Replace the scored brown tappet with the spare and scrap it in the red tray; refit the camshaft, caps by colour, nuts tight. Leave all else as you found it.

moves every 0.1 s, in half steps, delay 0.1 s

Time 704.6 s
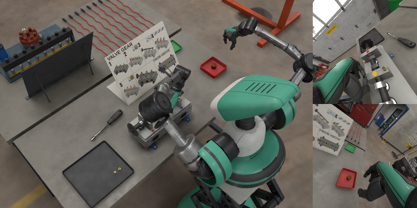C553 R588786565500600500457500590023t515521625i515573625m506544574r490540566l479539559e670772511 L502811476500600500565500576000t518465605i518443608m506456568r490460560l479461555e491733422

L498498499500594500500t500496499i501506498m500500497r500499497l501499498e488480459
L496500499500610500500t500496498i501506497m500500497l500499498
L498500499500612500500t500495498i501507497m500500497r500499498l500499498e471488429
L498500499500612500500t500494497i501507496m500499498
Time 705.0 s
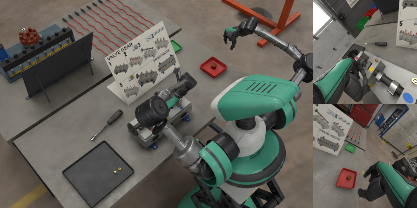C553 R588786565500600500457500590023t515521625i515573625m506544574r490540566l479539559e670772511 L501811476500600500599500511000t518465606i518444608m507456564r490459557l478459552e487730411

L497500501500612500500t500493497r500499499l500499499e454512406
L497498501501614498500m500499499r500499499
L499498502501614498500e451542392
L501500503501612498500r500499499e448570395
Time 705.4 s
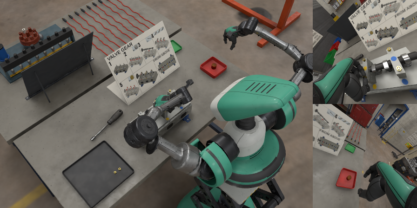C553 R588786565500600500457500590023t515521625i515573625m506544574r490540566l479539559e670772511 L501811476500600499575499433000t518464606i518444608m506455563r490458556l478458551e476735390

L501500503502610501500
L499500502503602499500
L499500502503594499500
L501500503503588499500
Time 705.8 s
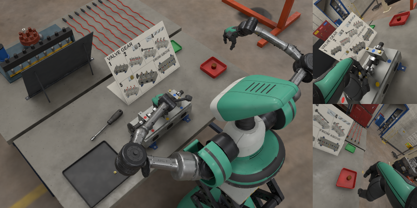C553 R588786565500600500457500590023t515521625i515573625m506544574r490540566l479539559e670772511 L501811477500600500508500400000t518464606i518443608m506455563r490457556l478458551e469750375

L501498503500586500500e482554496
L501498503500588500500e478568513
Re500500500 L501500503500596500500e479570533
L501500503500602500500
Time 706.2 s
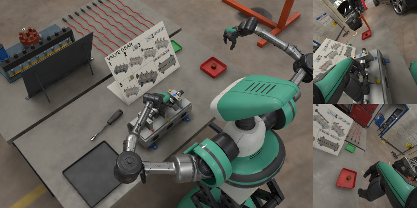C553 R588786565500600500457500590023t515521625i515573625m506544574r490540566l479539559e670772511 L501811477499600500445499417000t518465606i518444608m506455563r490457556l478458551e465763377

L502500501501606498500
L504500501501610498500
L504500501498614499500e505510600
L504498500497614501500t500494497i501506496
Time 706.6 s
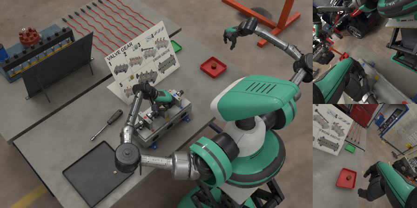C553 R588786565500600500457500590023t515521625i515573625m506544574r490540566l479539559e670772511 L501811477500600501404500471000t518464606i518444608m506455563r490457556l478458551e464767389

L504498500499614502500t500498499i501502499e523496605
L503500499499610502500t500501500i500499500
L503498499497572501500
L503498499497524501500t500502501i500498500
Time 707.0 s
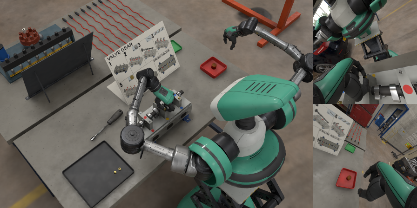C553 R588786566500600500457500590023t515521625i515573625m506544574r490540566l479539559e670772511 L502811477501600501414500551002t518466606i519443608m506455563r490457556l478458551e469768412

L500500500499466504500t500502500i500497500
L498500499499418504500t499504500i499496500e480496435
L496500499497394501500t499504500
L496498499500388500500t500501500i499497500m500501502r500501501l500501501e481490397
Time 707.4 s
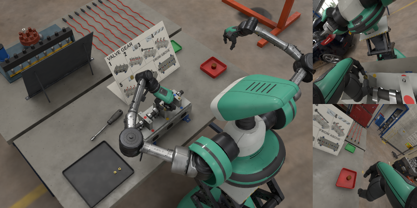C553 R588786565500600500457500590023t515521625i515573625m506544574r490540566l479539559e670772511 L501811477499600500400499506008t518470607i518439608m506455563r490457556l478458551e466768401

L496500499500388500500m500501506r500503503l500500503
L498498499501388498500r500502506l500500503
L499498497501390498500m500500506l500501503e503486413
L499498497502396501500m500500505r500500503l500501502
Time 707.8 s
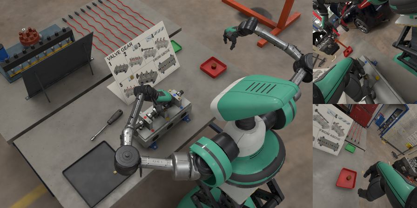C553 R588786565500600500457500590023t515521625i515573625m506544574r490540566l479539559e670772511 L501811477500600500421500438008t518469607i518437608m506456568r490460560l478459554e464767386

L499500497502400501500t499500500m500500505r500500502l501502504
L501500498500404500500m500500502r500500502
L501500498500406500500m500500502r500500502l501501503e507474492
L501500498499404502500r500500502
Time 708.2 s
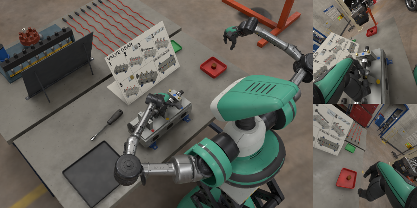C553 R588786565500600500457500590023t515521625i515573625m506544574r490540566l479539559e670772511 L500811477501600499491500400008t517469607i518437608m507456573r490460564l479461558e466761374

L501498498499402502500r500500502l500500501
L499500497499398502500e507458562
L499500497499392502500
L501500498499388504500e520446606
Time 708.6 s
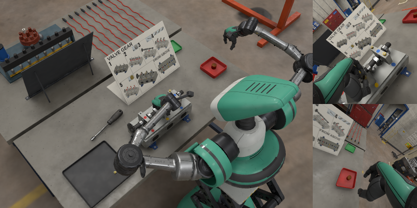C553 R588786565500600500457500590023t515521625i515573625m506544574r490540566l479539559e670772511 L501811476502600500561499421007t517469607i518437608m507456574r490460566l479461559e467753385

L501500498499386504500
L501500498499386504500e535464611
L503500499497388503500t500497500i500503500e548462606
L503500497495388502500t500495500i500505500e566440591
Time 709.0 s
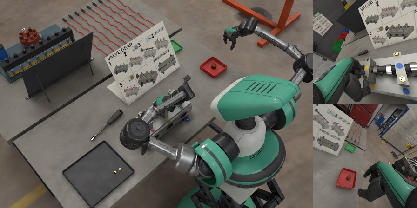C553 R588787565500600500457500590023t515521625i515573625m506544574r490540566l479539559e670772511 L501811476501600501600499492006t517469607i518438608m507456574r490460566l479461559e474745408

L503500497497388503500e585424576
L503498499497388503500i500504501e581438562
L502498501499396502500t501502499i500501500e567460549
L502498501500434500500t501499498i501503498m500500498r500500499l500500499
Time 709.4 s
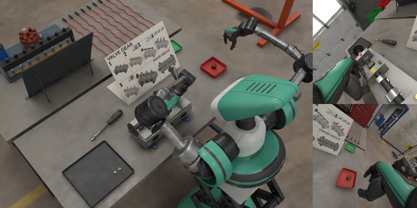C553 R588787565500600500457500590023t515521625i515573625m506544574r490540566l479539559e670772511 L502811476500600500574500567001t517465607i518442608m507456574r490460566l479461559e490732421

L500498500t501496496i501505496m500500497r500500497l501500497e515492510
Lt500494497i501506496m500500497
Li501506497m500500497r500500497l501499497
Li501506498m500500497r500500497l501500498
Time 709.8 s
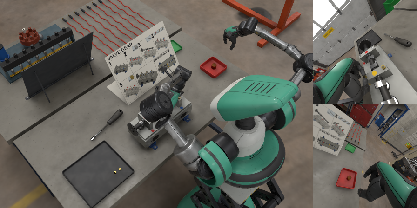C553 R588786565500600500457500590023t515521625i515573625m506544574r490540566l479539559e670772511 L502811476500600500567500574000t518464605i519443607m507456571r490460562l479461556e492731422

Lm500500497l500500498
L500498500500524500500t501493497i502508496m500500497r500500497l500500498
L498500499500568500500m500500497l500500498
L498500499500600500500t501492497i502509495m500500497r500499497l500499498
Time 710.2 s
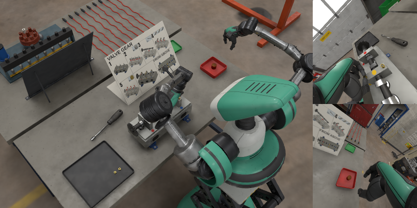C553 R588786566500600500457500590023t515521625i515573625m506544574r490540566l479539559e670772511 L502811476500600500582500557000t518464605i520443608m507456567r491460559l479460554e491730419

L496500500500610500500t501491496i501510494m500500497l500499498e473486436
L496500500500610500500t501491496i501511494
L497500501500610500500m500499498r499499499l500499499e458504412
L497500503501610498500
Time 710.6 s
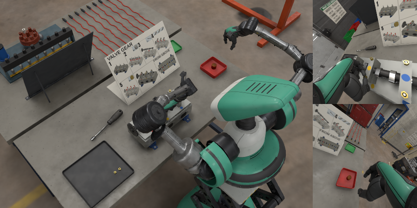C553 R588786565500600500457500590023t515521625i515573625m506544574r490540566l479539559e670772511 L501811476500600500598500479000t518464605i521444608m507456564r490459557l479459552e484729404

L499500504501612498500
L500500504500612500500t502490495r500498499e440570397
L501500503500610500500
L501500503501606498500
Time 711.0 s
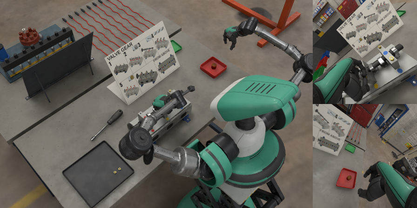C553 R587786565500600500457500590023t515521625i515573625m506544574r490540566l479539559e670772511 L500811476500600500551500414000t517464606i521444608m507455563r490457556l478459551e472742382

L501500503503598499500e483550438
L503500503502590501500
L503500503502588501500e481556487
L503500503500590500500e475574504
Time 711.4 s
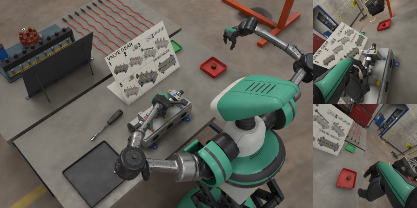C553 R588786565500600500457500590023t515521625i515573625m506544574r490540566l479539559e670772511 L500811477500600500492500400000t517464606i521444608m507455563r490457556l478459551e469750374

L504500501500594500500e476576525
L504500501500600500500
L504500501500606500500
L504500500500610500500
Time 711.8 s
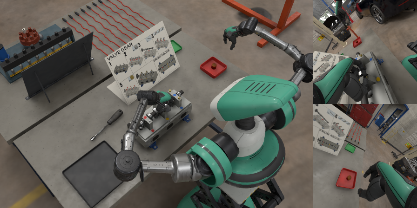C553 R588786565500600500457500590023t515521625i515573625m506544574r490540566l479539559e670772511 L501811477499600500422500437000t519465606i521444608m507455563r490457556l478459551e464765382

L504500500500612500500
L504500501500612500500e510506600
L503500503500612500500
L504502501499612502500e526492602
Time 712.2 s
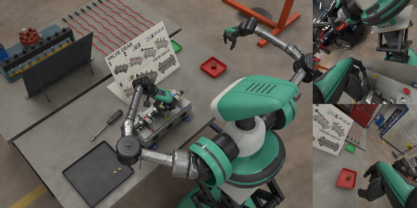C553 R587786565500600500457500590023t515521625i515573625m506544574r490540566l479539559e670772511 L502811477501600501401500514000t521465606i521444608m507455563r490457556l478459551e466768402

L502502501497590501500t499494497i499506496
L502500501497542503500t499499500i500501500
L501500503499484504500t498501500i501499500e498492493
L499502504499432504500t498502500i501498500
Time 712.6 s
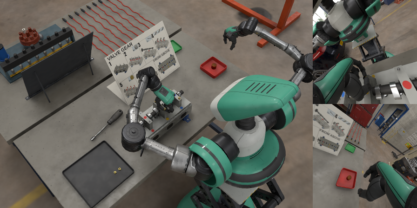C553 R587786565500600500457500590023t515521625i515573625m506544574r490540566l479539559e670772511 L502811477501600501410500544001t522465607i521444608m507455563r490457556l478459551e468766410

L497500501499420502500t498502500i500497500e483492438
L498498499500454500500t499503501i500497500
L500498500500486500500t499505500i499494500m500501504r500501502l500501502
Lt498503500i498495500m500502507r500502506l500501503
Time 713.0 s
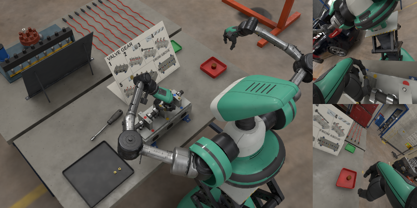C553 R588786565500600500457500590023t515521625i515573625m506544574r490540566l479539559e670772511 L502810477500600501400500509005t520468607i522441608m507455563r490457556l478459551e466765402

Lt498500500i498497500m500502507r500501504
Li498500500m500500506r500503504l501501505
Lt499499500i498500500m500499504r500502504
L500500496m499499503l500501504
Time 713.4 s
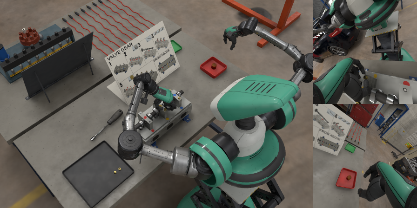C553 R588786565500600500457500590023t515521625i515573625m506544574r490540566l479539559e670772511 L501811477500600500400500509007t518469607i519437608m507457572r490461563l479461557e466765401

Ll500500502
Lm500500501r500499501
Lr500499501
Lr500499501l500500501
L500498500500496500500r500500501
L498500499500462500500
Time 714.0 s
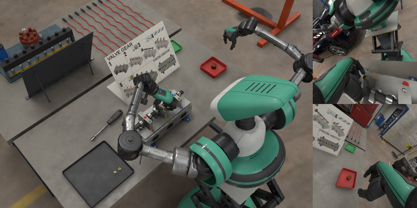C553 R588786565500600500457500590023t515521625i515573625m506544574r490540566l479539559e670772511 L501811477500600500400500509007t518469607i518437608m506456574r490460565l479461559e466765401

L498500499500424500500
L496498499500404500500e492490412
L496498499500398500500
L498500499500398500500
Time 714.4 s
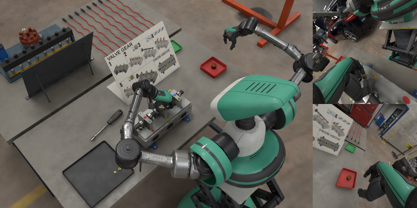C553 R588786565500600500457500590023t515521625i515573625m506544574r490540566l479539559e670772511 L501811477499600500407499464007t518469607i518437608m506456574r490460566l478461560e464765390

L501500498503404499500t500498500i500503500
L500498500503438499500t500495500i501506500
Li500501500
L500500500500500500500e502494501
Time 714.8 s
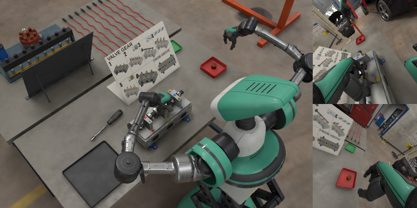C553 R588786565500600500457500590023t515521625i515573625m506544574r490540566l479539559e670772511 L501811477500600500448500415002t518466607i518440608m506456574r490460566l478461560e465763376

L500500500500510500500t500501499i500500499e500496504
L502498501500534500500t500501498i501505498l501500499e497502518
L502500501500560500500t500496497i501510496m500500497r500500498l501500497
L502500501502574501500t501491495i502512494r500500497
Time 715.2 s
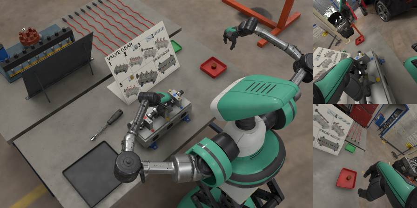C553 R588786565500600500457500590023t515521625i515573625m506544574r490540566l479539559e670772511 L501811477500600500434500425001t518466605i519442607m506456574r490460566l479461559e465763380

L502500501500574500500t501490495i502511494r500500498
L500500500500544500500t500493497i501507496
L501500498500510500500t499499499i500500499m500500502r500500501l500500501
L501500498500494500500t498504501i499495501r500500502l500500502
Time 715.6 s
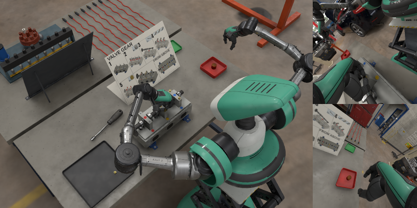C553 R588787566500600500457500590023t515521625i515573625m506544574r490540566l479539559e670772511 L501811477500600500410500457000t519465605i518443607m507456571r490460563l479461557e464765387

L500500500500492500500t498505501i499494501m500500502e501492496
Lm500500502r500500502l500500502
L500500500i500498500
hold
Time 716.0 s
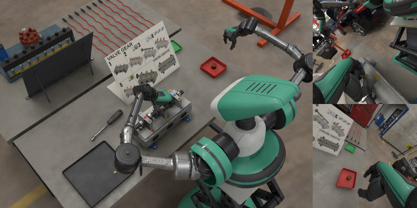C553 R588786565500600500457500590023t515521625i515573625m506544574r490540566l479539559e670772511 L501811477500600500412500453008t517469606i518437608m507457574r490460566l479461559e464764386

hold
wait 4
L499498502
hold
hold
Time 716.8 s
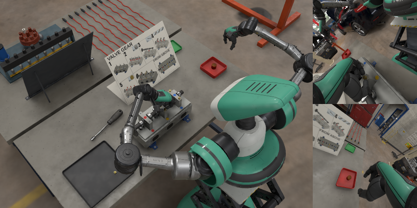C553 R588786565500600500457500590023t515521625i515573625m506544574r490540566l479539559e670772511 L501811477500600500412500453008t517470606i518437608m507456574r490460566l479461560e464764387

hold
L501482498
L498464495500496500500
L479460475500478500500
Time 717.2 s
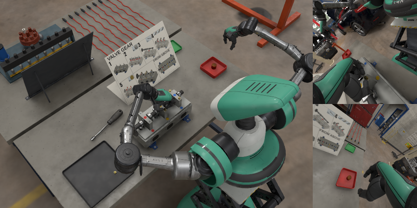C553 R588786566500600500457500590023t515521625i515573625m506544574r490540566l479539559e670772511 L501807477500600501412500452008t517470606i518437608m507456575r490460566l479461560e464763386

L459466455500458500500
L439476434500444500500
L429488422500440500500
L426496419498438499500
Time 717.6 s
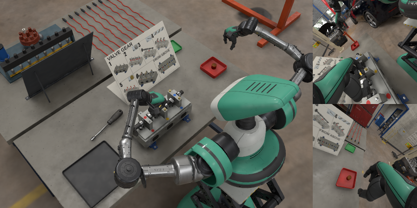C553 R588786565500600500457500590023t515521625i515573625m506544574r490540566l479539559e670772511 L489802464500600501436500423008t517470606i518437608m507456575r490460566l479461560e467766365

L426498419498436499500
L426500419500436500500
L428500420500436500500
L426500419498436499500
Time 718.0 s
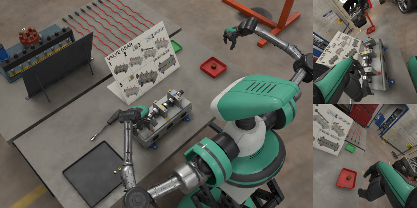C553 R588786565500600500457500590023t515521625i515573625m506544574r490540566l479539559e670772511 L472802447500600501479501402008t517470606i518437608m507456575r490460566l479461560e477774343

Re498500499 L426502419497436501500e551542438
L426508419497436501500e549542448
L429516422498438499500e548536456
L432536425498438499500e552530458
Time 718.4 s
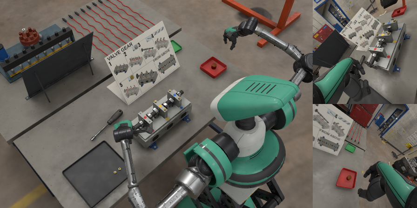C553 R588787565500600500457500590023t515521625i515573625m506544574r490540566l479539559e670772511 L456804429501600501527501404008t517470606i518437608m507456575r490460566l479461560e488783330

L438554432497436501500e550522463
L448574444497436501500e546518468
L459588455497442501500e536510477
L467592464499464502500e530504483
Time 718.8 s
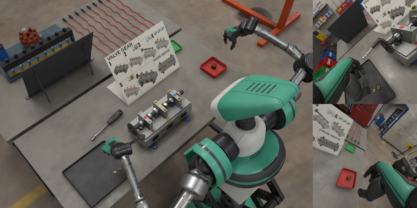C553 R588786565500600500457500590023t515521625i515573625m506544574r490540566l479539559e670772511 L445818417501600501567500426008t517470606i518437608m507456575r490460566l479461560e498787324

L472592472e521502489
L478584479e513502494
L485574482e508500496
L492562488e503498499
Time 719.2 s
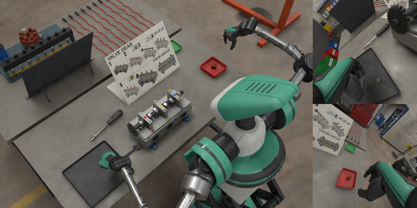C553 R588786565500600500457500590023t515521625i515573625m506544574r490540566l479539559e670772511 L440835412500600501571500430008t517470606i518437608m507456575r490460566l479461560e501787322

L496548494e499502502
L498528499
L500514500
hold
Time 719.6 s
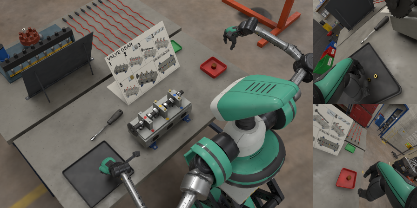C553 R588786565500600500457500590023t515521625i515573625m506544574r490540566l479539559e670772511 L439844411500600501571501429008t517470606i518437608m507456575r490460566l479461560e501787322

hold
hold
L504512500498498499500
L507524498
L505524498
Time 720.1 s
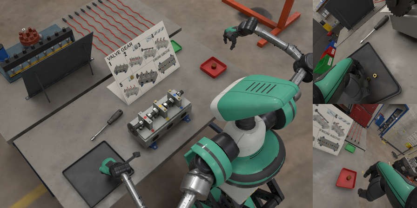C553 R588786565500600500457500590023t515521625i515573625m506544574r490540566l479539559e670772511 L440846411500600500571500430008t517470606i518437608m507456575r490460566l479461560e501787322

L503518497
L503510499
hold
hold
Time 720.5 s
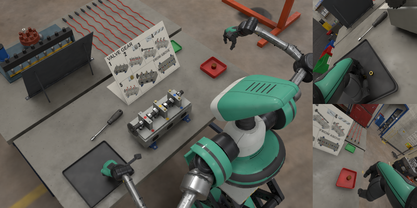C553 R588786565500600500457500590023t515521625i515573625m506544574r490540566l479539559e670772511 L440849411500600500571500430008t517470606i518437608m507456575r490460566l479461560e501786322

Lt500497500i500503500
Lt500495500i500505500
hold
Li501505500
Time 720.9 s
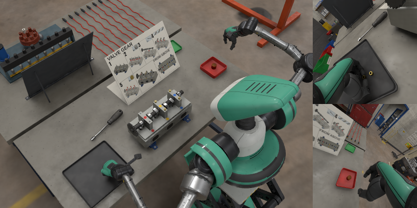C553 R588786565500600500457500590023t515521625i515573625m506544574r490540566l479539559e670772511 L440849411500600500571500430002t517466606i518441608m507456575r490460566l479461560e501786322

Li501505500
Lt500502500i500501500
Lt501500498i500501498m500500499r500499499l500500499
Lt501497498i500502498m500500497r500500497l500500497
